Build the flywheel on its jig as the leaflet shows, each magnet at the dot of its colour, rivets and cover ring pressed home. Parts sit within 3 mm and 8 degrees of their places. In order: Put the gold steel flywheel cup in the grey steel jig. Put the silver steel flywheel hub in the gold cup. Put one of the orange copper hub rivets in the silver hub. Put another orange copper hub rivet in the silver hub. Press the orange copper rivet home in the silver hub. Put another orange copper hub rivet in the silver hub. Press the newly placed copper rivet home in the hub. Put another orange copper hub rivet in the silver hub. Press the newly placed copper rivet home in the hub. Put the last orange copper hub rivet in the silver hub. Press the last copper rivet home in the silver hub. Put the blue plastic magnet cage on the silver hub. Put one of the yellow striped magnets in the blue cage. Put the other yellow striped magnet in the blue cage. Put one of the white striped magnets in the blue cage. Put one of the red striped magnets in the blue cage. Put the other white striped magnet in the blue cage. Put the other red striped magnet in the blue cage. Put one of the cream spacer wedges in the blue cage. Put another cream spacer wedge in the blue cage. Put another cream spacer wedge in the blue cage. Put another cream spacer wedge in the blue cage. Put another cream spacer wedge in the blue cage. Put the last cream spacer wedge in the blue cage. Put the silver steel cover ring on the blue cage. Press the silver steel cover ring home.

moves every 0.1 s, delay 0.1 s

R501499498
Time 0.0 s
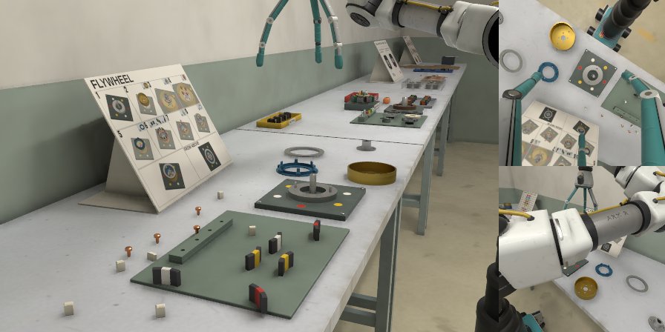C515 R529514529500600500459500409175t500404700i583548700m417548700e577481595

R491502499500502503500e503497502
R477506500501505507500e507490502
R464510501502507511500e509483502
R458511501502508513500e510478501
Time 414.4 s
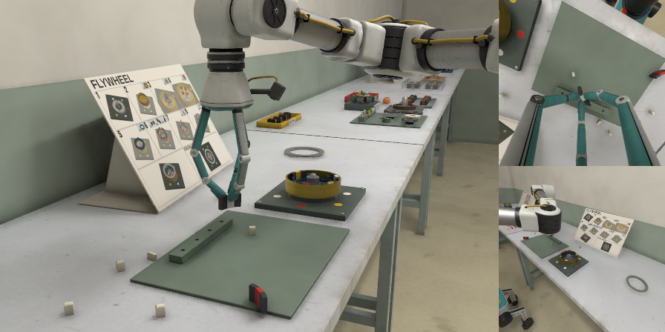C515 R492564460500600499455499411008t500489699i510505699m492504699e570507506

R523499540501476500500
R522499540500476500500e536497514
R522499539500477499500t500501500i492497497m506500498
R522499538500477499500
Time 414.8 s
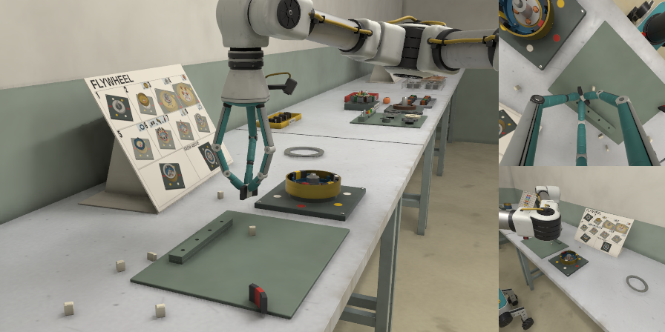C515 R499564474500600500482500402008t500489699i510505699m492504699e582507511

R522499538501477500500
R521499537501478500500
R520499536501478500500
R520500534500479500500
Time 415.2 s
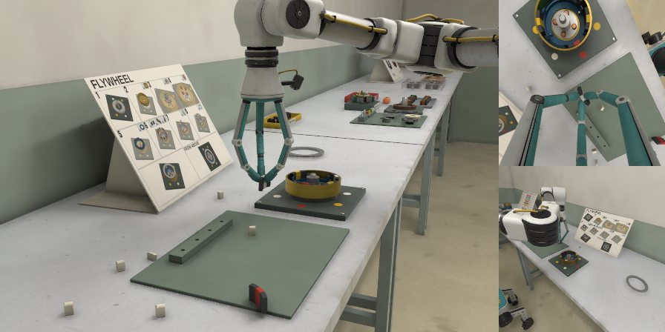C515 R507564488501600500508500400008t500488699i509505699m492504699e593506515

R519500534500479500500
R519501533500481500500
R518501532501481500500m506500499
R517502529501482500500
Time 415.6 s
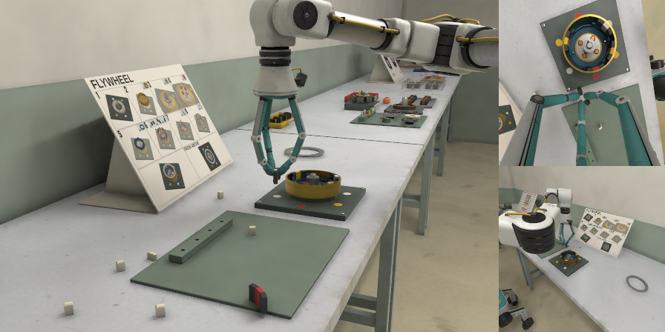C515 R513564500501600500532500405008t500488699i509505699m492504699e602506516

R516503527500483500500
R515503525500485500500e518497501
R513503522500487500500
R509501514501491500500
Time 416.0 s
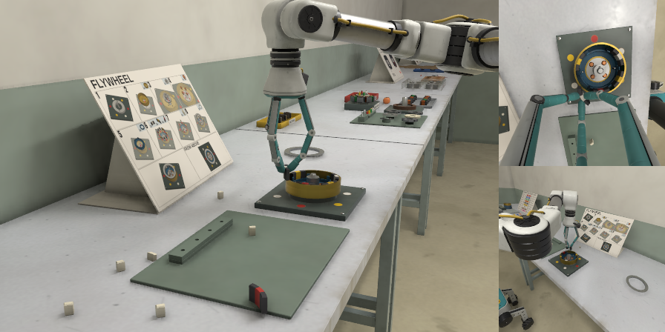C515 R518566510501600500551499414008t500488699i509505699m492504699e609506517

R505500506
hold
hold
R501498499500500500500
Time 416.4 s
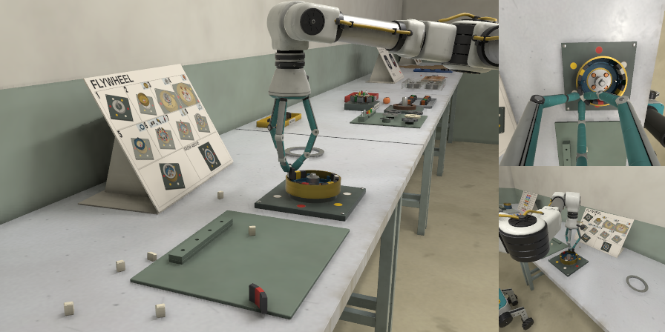C515 R520567514501600500557500418008t500488699i509505699m492504699e611505517

hold
hold
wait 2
R500500498500499500500
R500502498500498500500
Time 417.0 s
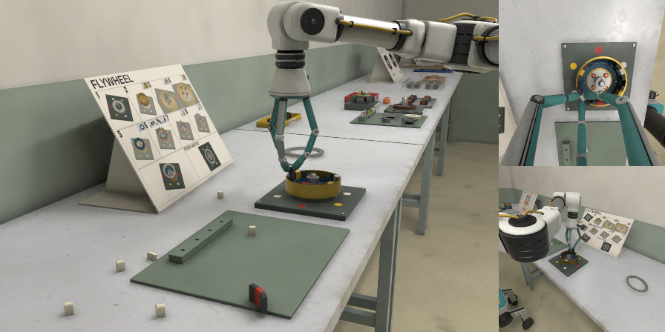C515 R521567514501600500558500418008t500488699i509505699m492504699e611505517

R500503498i493497497
R501503498
R501503499
R501503499i492497497
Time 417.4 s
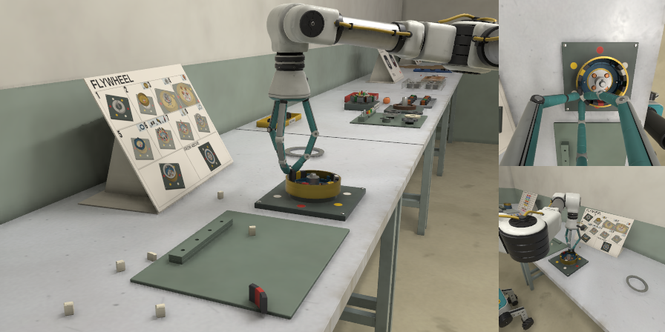C515 R520568514501600500559500419008t500488699i510505699m492504699e611506517

R501503499
R500503498
R500503498
R500503498
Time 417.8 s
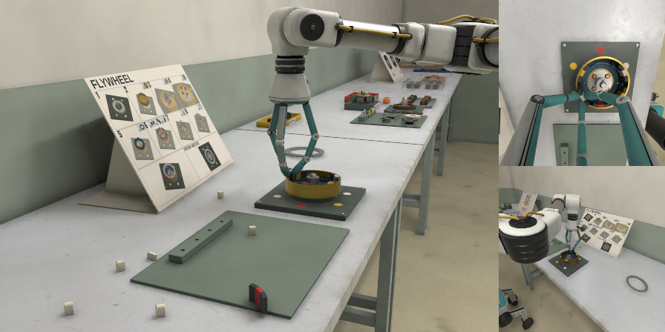C515 R521569514501600500559500419008t500488699i510505699m492504699e612506517

hold
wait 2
R501498499
hold
hold
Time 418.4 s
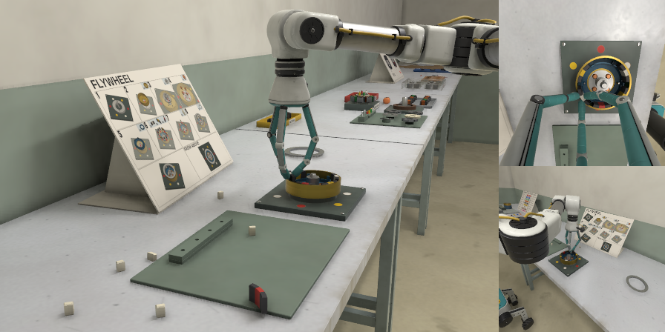C515 R520571514501600500559500419008t500488699i510505699m492504699e612507517

hold
Ri494498498m504500498
Rt500501500i498499500m501500500
Rt500499500i501500500m499500500
Rt500498500i501501500m499501500
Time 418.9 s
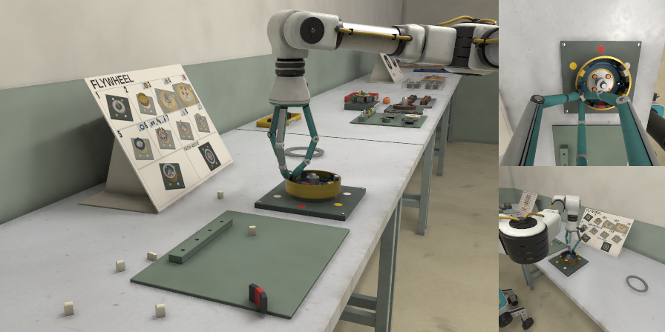C515 R521571514501600500559500419009t500488699i510505700m492504699e612507517

Rt500497500i501501500m499501500
Rt500497500i502501500m498502500
Rt500494500i505503500m493504500
Ri506503500m492505500
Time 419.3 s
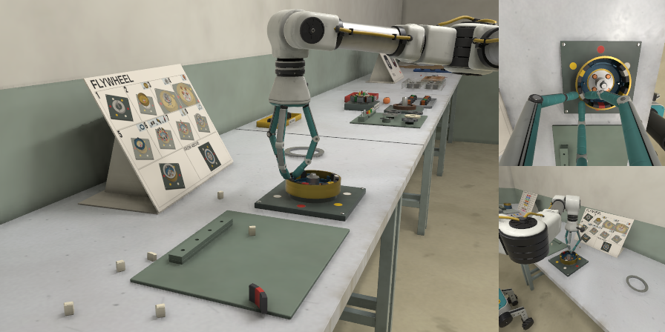C515 R521571514501600500559500419015t500485699i512507699m490506699e612506517

Rt500496500i504503500
hold
Ri501501500
hold
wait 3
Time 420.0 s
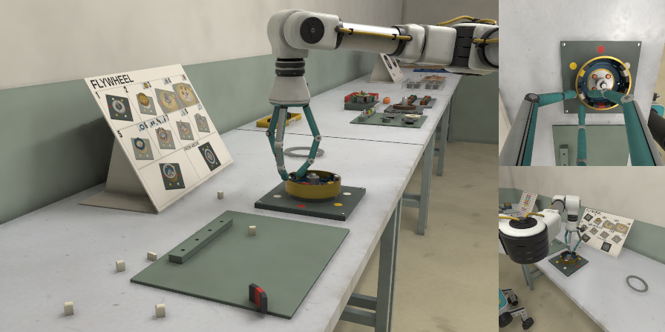C515 R521571514501600500559500419028t500480699i518510700m482510699e612506517

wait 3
R500494498
R500489496
R498486486500502500500
R497486474500504500500
R495490463500506500500
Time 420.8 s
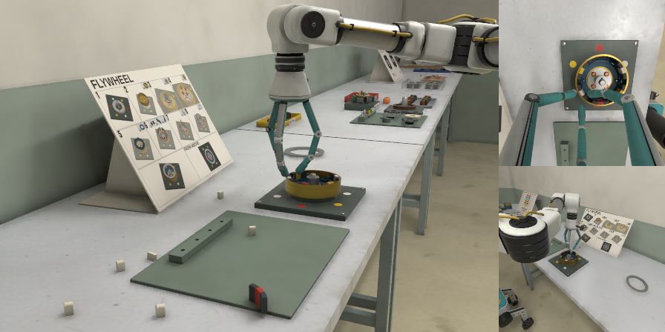C515 R520568512501600500558500419028t500480699i518510700m482510699e611506517

R494494456500508500500
R493497451500509500500
R492498448500510500500e483500499
R492498445500510500500
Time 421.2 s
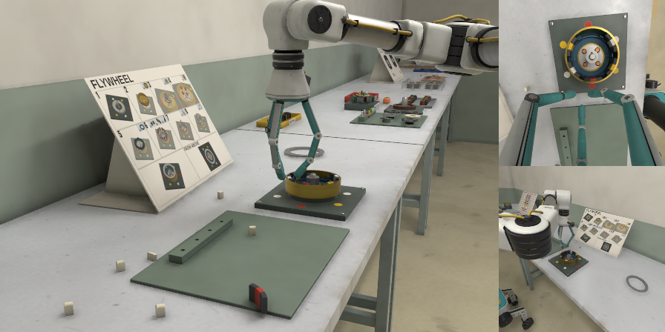C515 R518566498501600500550500414028t500480699i518510700m482510699e607506517

R491498442500510500500
R491498439499511500500
R491498438499511500500
R491498437499512500500
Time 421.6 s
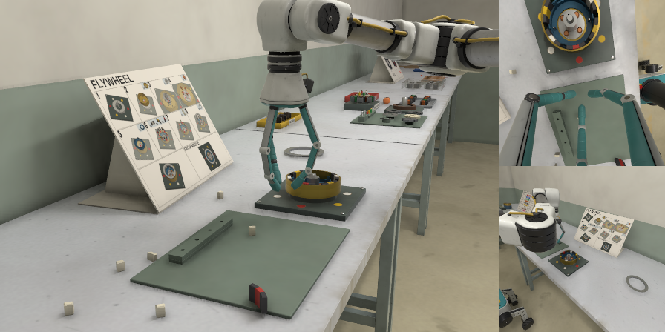C515 R515566478501600500539500408028t500480699i518510700m482510699e599506516

R491498436500512500500e463501490
R490498435500512500500
R491498435500512500500
R491499435499512500500
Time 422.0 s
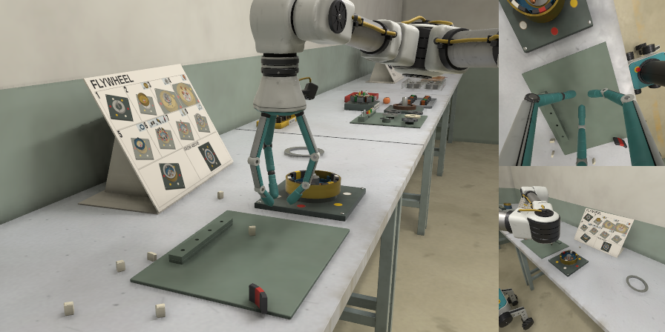C515 R512565457500600500526500403028t500480699i518510700m482510699e585507512

R492499437499512500500
R492499438499511500500
R492499440500511501500
R492499442500510501500e459499475
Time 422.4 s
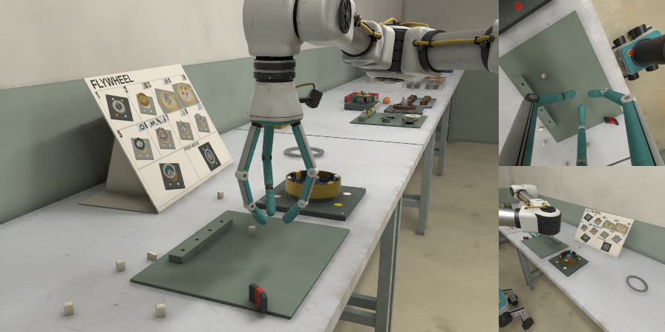C515 R509565438501600500514500401028t500480699i518510700m482510699e569508505

R492499444500510500500
R492500447499509500500
R493505450499509500500
R494518455499508501500
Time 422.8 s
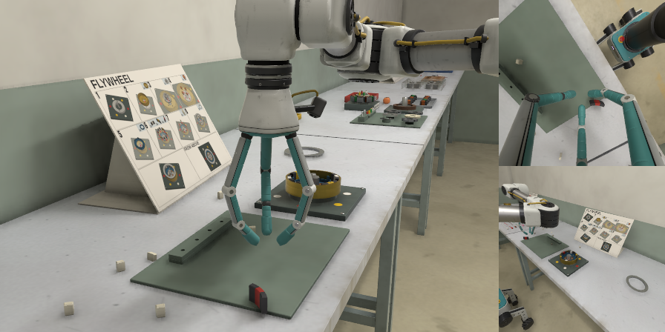C515 R506566419500600500502500400028t500480699i518510700m482510699e555508495

R496530460500507500500
R497527473500505500500
R499515485
hold
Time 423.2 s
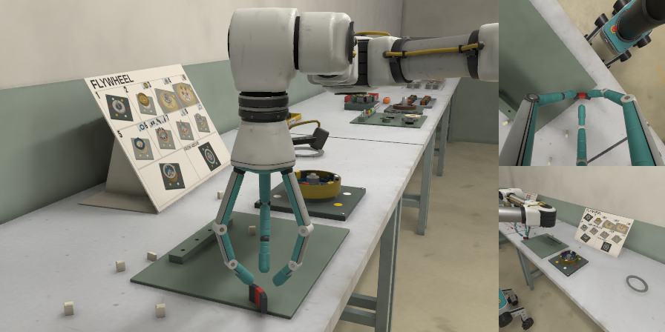C515 R504574405501600500493500400028t500480699i518510700m482510699e546512486

R501500499
hold
hold
hold
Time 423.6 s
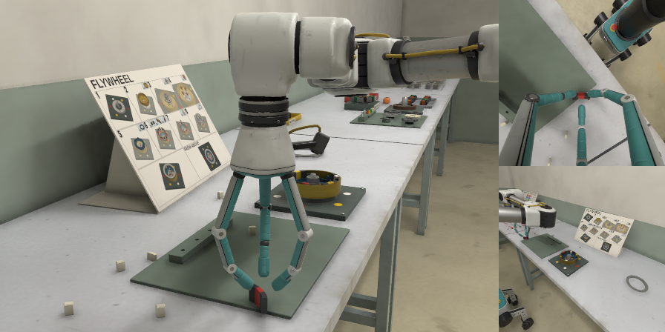C515 R504575405500600500493500400028t500480699i518510700m482510699e546513486

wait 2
R500502499500498500500
R499505500500496500500
R499508500
R499508500
R500508499
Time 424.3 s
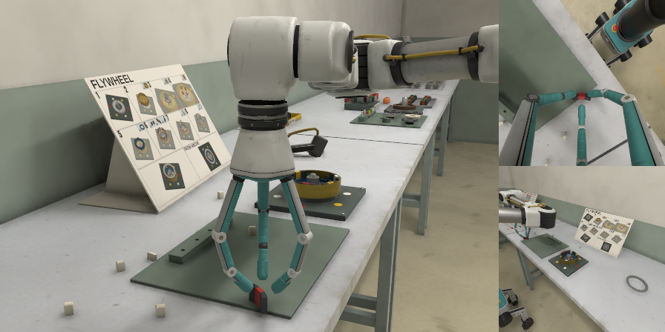C515 R504576405500600500495500400028t500480699i518510700m482510699e546514486

R500507499
hold
hold
hold
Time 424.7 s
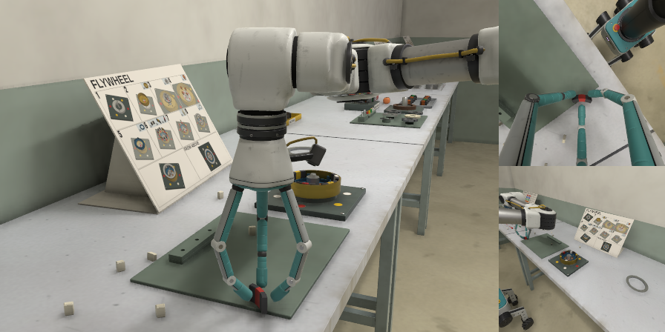C515 R504579405500600500496500400028t500480699i518510700m482510699e546516486

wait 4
R501499499t500505500i495497500m504498500
Rt500510500i490494500m509495500
Rt500502499i496498499m504498499
R501500499t500505498i493496497m507496497
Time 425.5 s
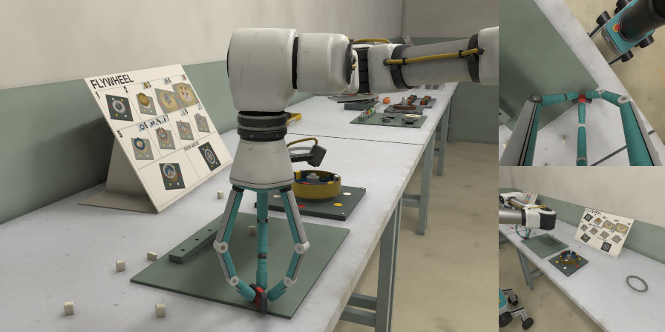C515 R504579405500600500496500400014t500487699i511506700m488507699e546516486

Rt500503500i497498500m502499500
Rt500502501i498499501
Rt500497501i500500501m500500501
Rt500501499i496498498m505497498
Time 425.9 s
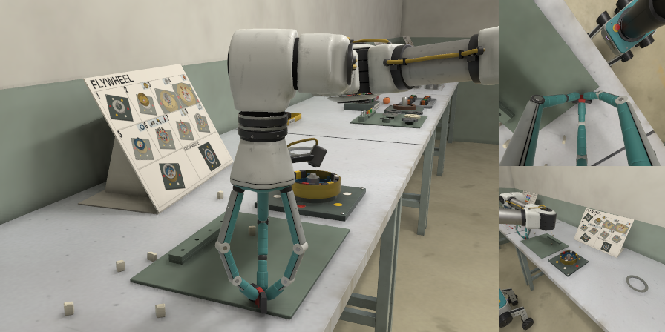C515 R504579405500600500496500400011t500488699i509505699m489506699e546516486

Rm504498498
Rt500505499i494497498m506497498
hold
Rt500503500i496499499
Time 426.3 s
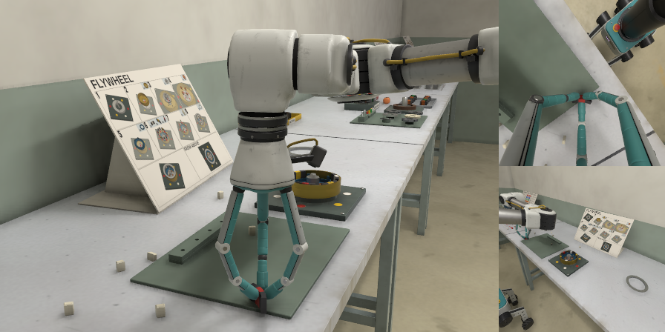C515 R504579405500600500496500400008t500489699i508503698m490505699e546516486

hold
hold
Rt500502499i496500499
hold
hold
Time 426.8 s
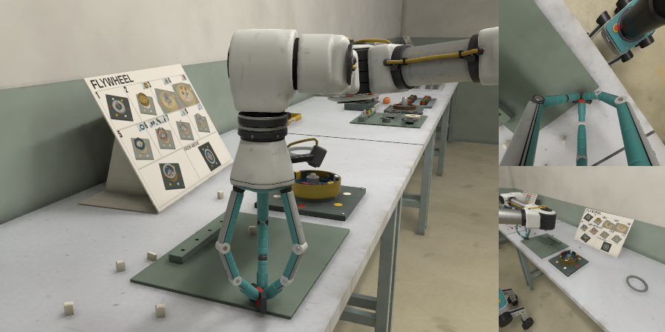C515 R504579406500600500496500400008t500489699i507503698m490506699e546516486

hold
Ri496501499
Rm505496498
hold
hold
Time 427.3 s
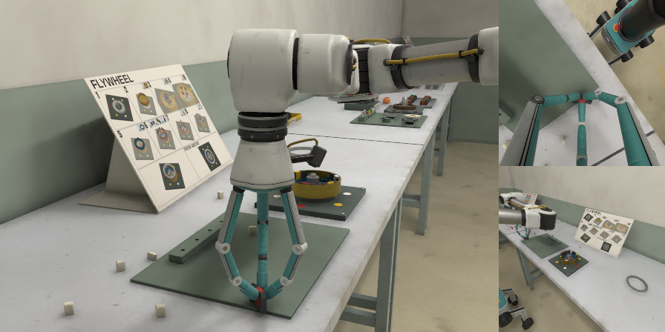C515 R504579405500600500496500400008t500489699i507504699m490506699e546516486

R501497499
R501496499m506497498
R500494499i497501499m505497498
R500494498
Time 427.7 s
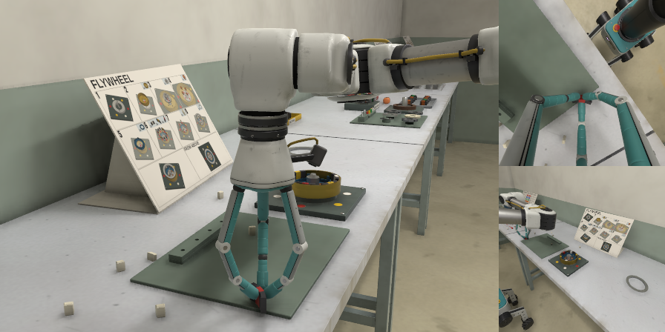C515 R504579405500600500496500400008t500489699i507504699m490505699e546516486

R500490498t500501499
R501487498
R501484499
R501481501t500501500m506497498
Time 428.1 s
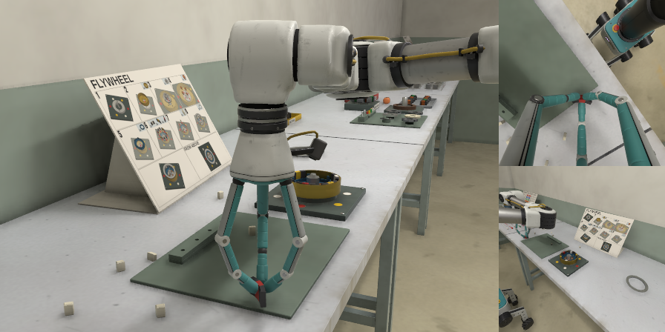C515 R504576405500600500496500400008t500489698i507504698m490506699e546514486

R503469510500498500500
R507458520500496500500
R510464530501495500500
R512479535501494500500m506496498
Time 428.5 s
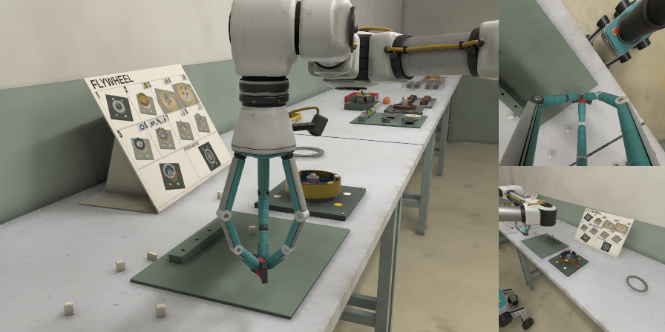C515 R505567408500600500498500400008t500489698i507504698m490506699e547509488

R513493539501493500500
R513498542500493500500e538499530
R515500545500492499500
R515500547500492499500
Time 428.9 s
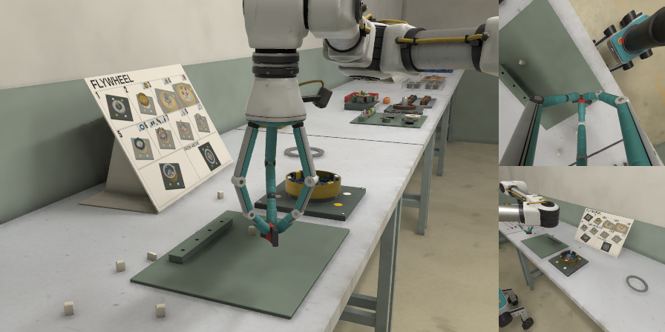C515 R509562421499600500506500400008t500489698i507504698m490505699e557507497

R515501549501491499500i497501500
R515500550501491500500
R516499552501491500500
R516499553500491500500i497501499
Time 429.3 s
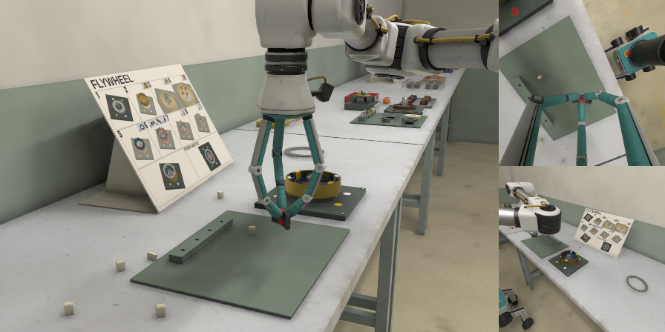C515 R513563436500600500514500401008t500489698i508504699m490505699e572507507

R517499555500491500500
R517499555501491500500e553497517
R517498556501491500500
R517498556501491500500
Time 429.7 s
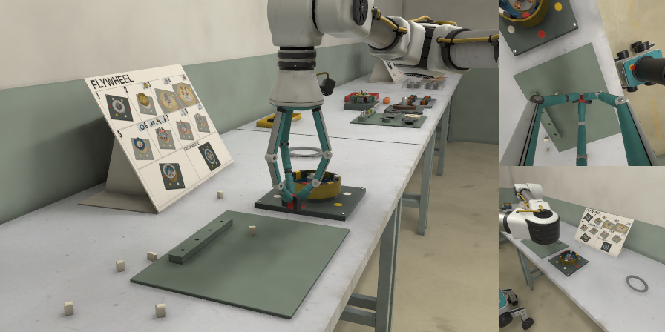C515 R519563457500600499526499403008t500489698i507504699m490505699e589507514

R517499556501490499500
R517499555501490500500
R517499555501491500500m507497498
R517499554501491500500
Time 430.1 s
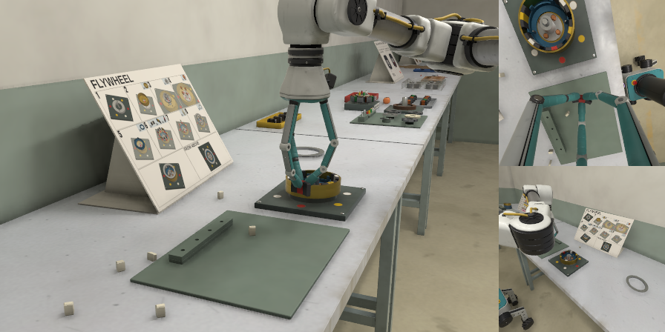C515 R524563476500600500537500407008t500489698i507504699m490505699e605506517

R517499554501491500500
R516499552500491500500
R516499551500491500500e530494499
R515499549501492500500
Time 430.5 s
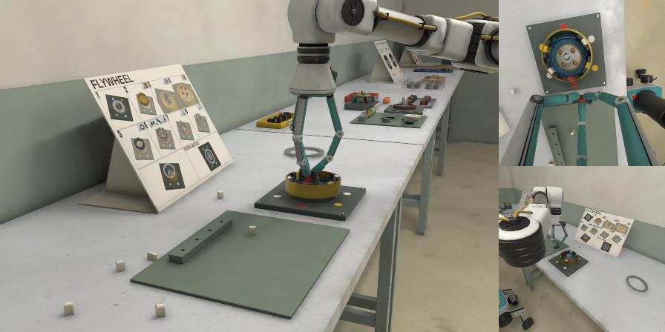C515 R530563495500600500547500412008t500489698i508504699m490506699e618505517

R514499547501492500500
R513499544501492500500
R513501542501493500500
R512504539501493500500
